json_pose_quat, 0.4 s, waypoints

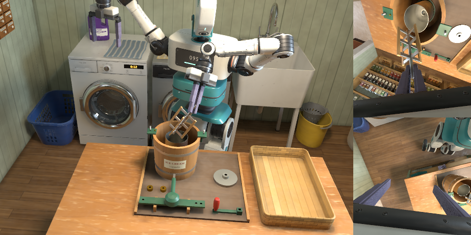R 343 -375 531, 0 0 -100, 0 100 0, 128. L 485 148 382, 58 4 -81, -60 70 -40, 9. Base. Camera 1623 601 1139, -76 -35 -55, -44 90 4
{"right": {"position": [0.343, -0.375, 0.531], "rotation": [0.001, 0.000, -1.000, 0.001], "gripper": 0.128}, "left": {"position": [0.485, 0.148, 0.382], "rotation": [0.289, -0.375, 0.875, -0.103], "gripper": 0.009}, "base": [0.000, 0.000, 0.000]}

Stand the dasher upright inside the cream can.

{"right": {"rotation": [0.000, 0.000, -1.000, 0.000]}, "left": {"position": [0.459, 0.078, 0.382], "rotation": [0.363, -0.212, 0.906, 0.041], "gripper": 0.000}}
